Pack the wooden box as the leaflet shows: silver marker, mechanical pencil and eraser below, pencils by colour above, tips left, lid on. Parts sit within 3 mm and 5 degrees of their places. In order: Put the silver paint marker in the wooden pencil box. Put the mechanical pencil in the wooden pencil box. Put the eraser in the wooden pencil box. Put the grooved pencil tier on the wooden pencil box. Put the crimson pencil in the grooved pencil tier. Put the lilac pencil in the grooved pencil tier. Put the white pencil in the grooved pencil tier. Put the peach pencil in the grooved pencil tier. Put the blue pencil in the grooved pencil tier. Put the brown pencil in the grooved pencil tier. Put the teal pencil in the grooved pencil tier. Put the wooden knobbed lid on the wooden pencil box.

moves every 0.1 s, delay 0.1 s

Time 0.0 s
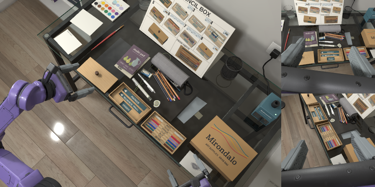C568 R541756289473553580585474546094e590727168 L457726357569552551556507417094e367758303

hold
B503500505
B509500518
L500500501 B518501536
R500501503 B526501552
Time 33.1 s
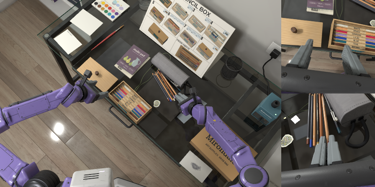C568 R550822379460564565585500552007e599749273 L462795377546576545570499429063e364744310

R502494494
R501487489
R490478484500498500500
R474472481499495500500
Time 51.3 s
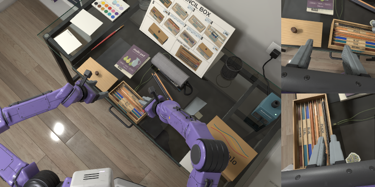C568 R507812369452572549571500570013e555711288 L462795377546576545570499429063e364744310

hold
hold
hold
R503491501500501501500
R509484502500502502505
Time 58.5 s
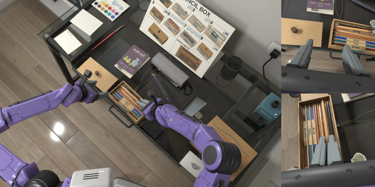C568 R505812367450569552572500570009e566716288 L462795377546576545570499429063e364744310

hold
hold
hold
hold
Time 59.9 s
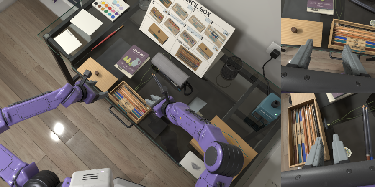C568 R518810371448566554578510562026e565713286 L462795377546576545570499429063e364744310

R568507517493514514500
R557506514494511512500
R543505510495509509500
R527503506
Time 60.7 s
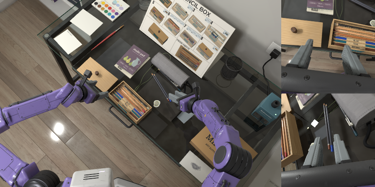C568 R543812377446562557583530546026e574719286 L462795377546576545570499429063e364744310

R497505504500501500484e496504505
R493510508e494509509
R488516513e492515513
R485519515e491520515
R488519513e493519513
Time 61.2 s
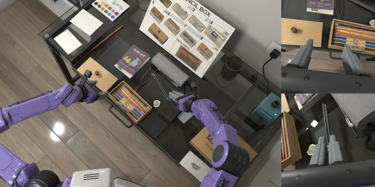C568 R541815379446562558584530546010e572723289 L462795377546576545570499429063e364744310

R491517509e495517510
R496513505e498512506
R498510503e500509504
R501506502e501506502
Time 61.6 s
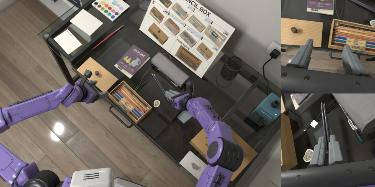C568 R538821382446562558584530546010e570727292 L462795377546576545570499429063e364744310

R502503502e500504502
R506502503e500503501
R509501504e500503501
R509501504502500497500e499501501
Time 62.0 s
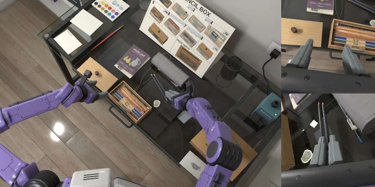C568 R539821383446561558584530546010e570728292 L462795377546576545570499429063e364744310

R506502503503500495500e500499499
R504502502506501490500
R502502501507501487500
R502502501509501484500
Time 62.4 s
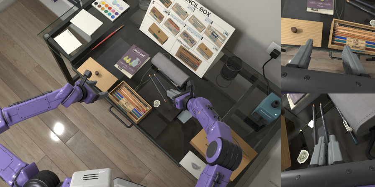C568 R540822384450562560585524547010e571728291 L461795376546576545570499429063e364744310

R501502501509500483500
R500501500507500485500
R500501499505500489500
R499500499503500493500
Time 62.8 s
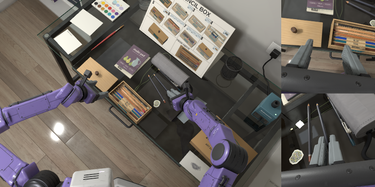C568 R541822384461564566588505547010e576728289 L462795377546576545570499429063e364744310

hold
hold
R500500500500499500490
hold
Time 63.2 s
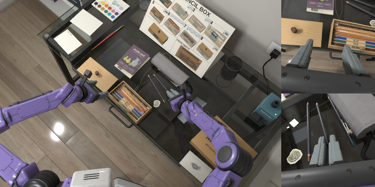C568 R541822384464564568588500547010e578730288 L462795377546576545570499429063e364744310

hold
R500500500500500500500
hold
hold
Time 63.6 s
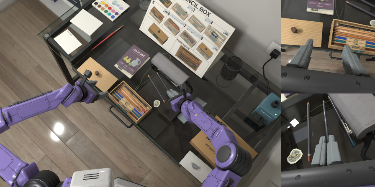C568 R540822384463564567588500548006e578729288 L462795377546576545570499429063e364744310

hold
hold
R498491498
R494482496500499500500
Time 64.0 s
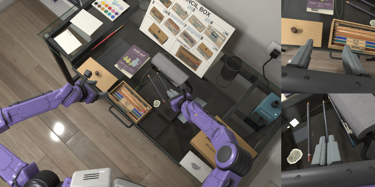C568 R540822384463564567588500548006e578729288 L462795377546576545570499429063e364744310

R480475488499496499500
R464474478499492499500e491472492
R449475469498489499500e484468493
R441477464498487498500e478465493
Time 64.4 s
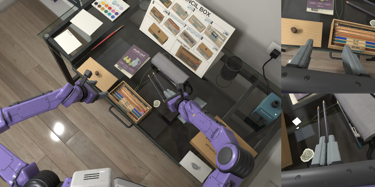C568 R532814379460565565585500553006e576722286 L462795377546576545570499429063e364744310

R437478461497487498500e475466494
R437479460497487498500e476469493
R438481460497487499500e477474493
R442484463498488499500
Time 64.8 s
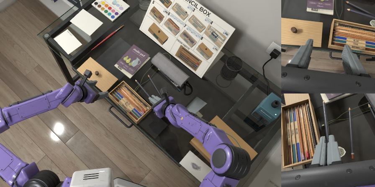C568 R513807367453567557577500564006e569712284 L462795377546576545570499429063e364744310

R453495470498490499500
R465504478
R480508487
hold
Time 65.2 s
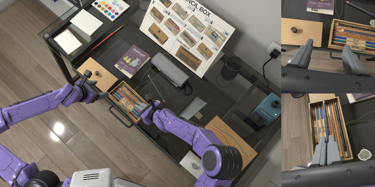C568 R501807360449569551571500570006e560707284 L462795377546576545570499429063e364744310

hold
hold
hold
hold
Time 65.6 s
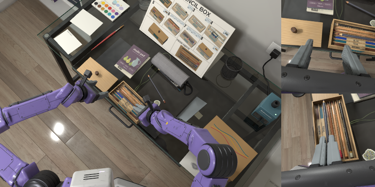C568 R500807359449569551571500570006e558707284 L462795377546576545570499429063e364744310

R497504502
R494509505501499500500
R494514505
R496516504
R498514502
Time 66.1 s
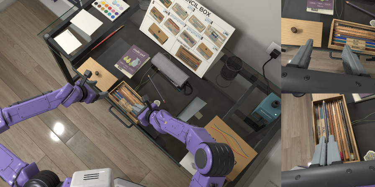C568 R499810360448569551571500571006e555708286 L462795377546576545570499429063e364744310

R500510501500500500510
R500506500500500500507
hold
hold
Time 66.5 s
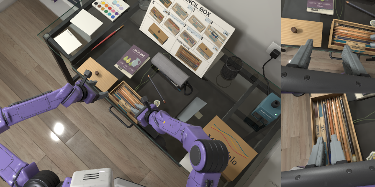C568 R498813361448569551570500571013e554710288 L462795377546576545570499429063e364744310

hold
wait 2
R503491501500501500500
R508484503500502500505
R524483509501507501500
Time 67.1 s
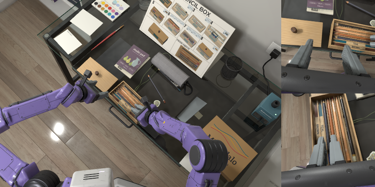C568 R499812361449569552571500571015e555709287 L462795377546576545570499429063e364744310

R542488516502511502505
R558494523503515502500
R566499526503517502505
R568502527503517502500
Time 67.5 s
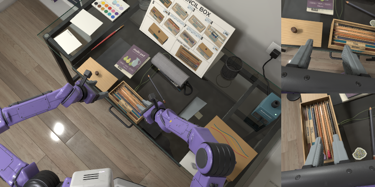C568 R511809366454567558578500562028e560708284 L462795377546576545570499429063e364745310

R564505524502516502500
R552509519502512501500
R537512513
R521511508
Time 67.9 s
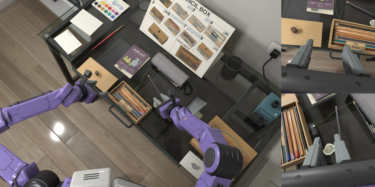C568 R529810373462564566587500550028e565711285 L462795377546576545570499429063e364745310

R510507504
R504503502500501500500
hold
hold
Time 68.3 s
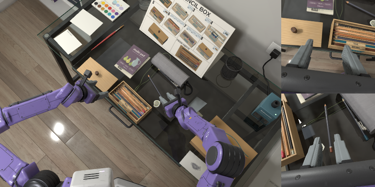C568 R533813374463564567588500548028e566713285 L462795377546576545570499429063e364744310

hold
R497507505500500500494
R494514511
R491522516
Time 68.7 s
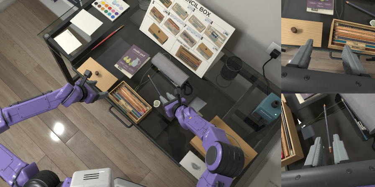C568 R533814375463564567588500548022e566714287 L462795377546576545570500429063e364744310

R490525518
R492522514
R495516508
R498509504
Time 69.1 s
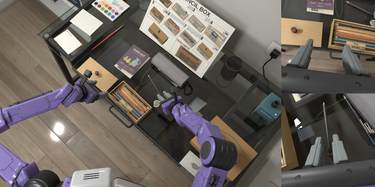C568 R530821380463564567588500548022e564719291 L462795377546576545570499429063e364744310

hold
hold
R500501500500500500478
hold
